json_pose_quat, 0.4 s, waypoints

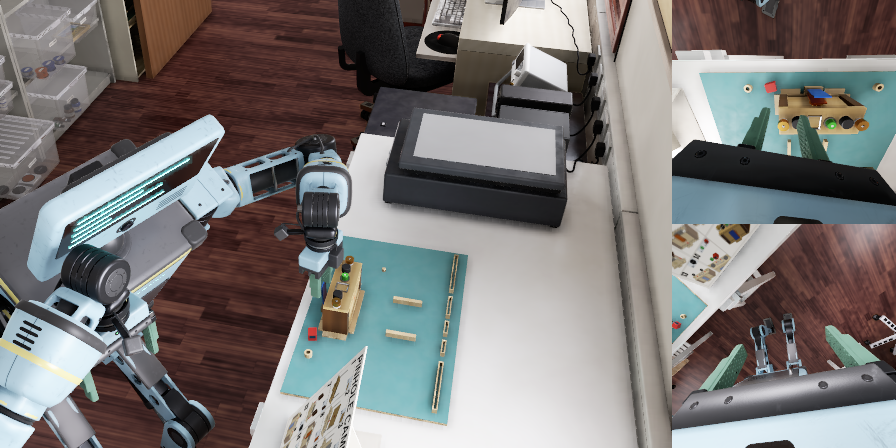R 340 -133 333, 0 0 -100, 0 -100 0, 110. L 352 352 150, 0 1 -100, -21 98 1, 39. Base. Camera 1047 -508 1257, -46 61 -65, 79 62 1
{"right": {"position": [0.340, -0.133, 0.333], "rotation": [0.000, 1.000, 0.000, 0.000], "gripper": 0.110}, "left": {"position": [0.352, 0.352, 0.150], "rotation": [0.000, 0.104, -0.995, -0.003], "gripper": 0.039}, "base": [0.000, 0.000, 0.000]}

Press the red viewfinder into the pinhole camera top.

{"left": {"position": [0.352, 0.323, 0.141], "rotation": [0.000, 0.315, -0.949, -0.003]}}
